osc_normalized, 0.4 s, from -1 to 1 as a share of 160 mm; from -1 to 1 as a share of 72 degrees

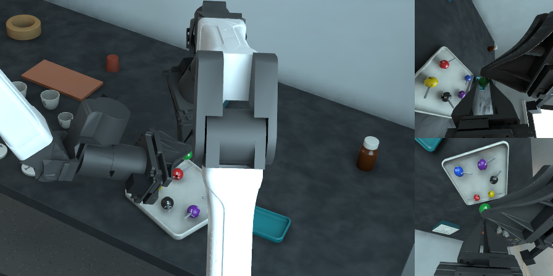R 489 -81 125, 22 40 -89, -70 70 14, 3. L 471 -87 115, 58 -72 -37, 4 -43 90, 22. Camera -386 -380 852, 76 22 -61, 34 -94 8

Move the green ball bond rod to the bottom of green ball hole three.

[-0.022, -0.020, -0.022, -0.008, 0.002, 0.010, 1.00, -0.103, 0.091, 0.040, -0.010, 0.022, 0.013, 0.00]
